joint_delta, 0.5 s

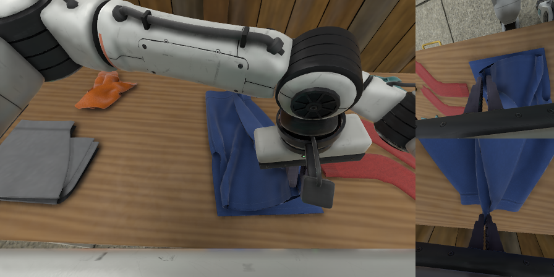R joints 72 22 -74 73 48 -66 53, 694 -108 844, 58 9 -81, -2 100 9, 5. L joints 98 -5 -89 103 90 -71 106, 284 -182 924, 2 -33 -94, 6 94 -33, 10. Torso joints 307. Base. Head 0 55. Camera 143 0 1265, 58 0 -81, 0 -100 0

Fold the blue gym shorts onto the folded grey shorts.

R476518506486516543467499 L441457434463402578534496 B500500500
